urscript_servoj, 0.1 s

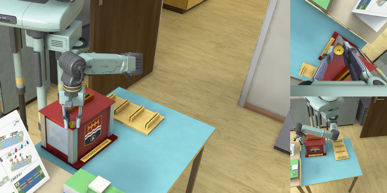R joints 25 110 70 92 69 108 -41, 357 -471 977, 0 0 -100, -99 -13 0, 26. Torso joints 548. Base. Camera 675 -1481 1795, -5 84 -54, 99 13 11
servoj([0.4357, 1.9115, 1.2205, 1.5996, 1.2026, 1.8913, -0.7148])
rq_move(199)
set_torso([0.548])
set_base([0.000, 0.000, 0.0000])

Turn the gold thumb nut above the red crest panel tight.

servoj([0.4364, 1.9088, 1.2239, 1.6011, 1.2058, 1.8872, -0.2437])
rq_move(210)
set_torso([0.549])
set_base([0.000, 0.000, -0.0001])
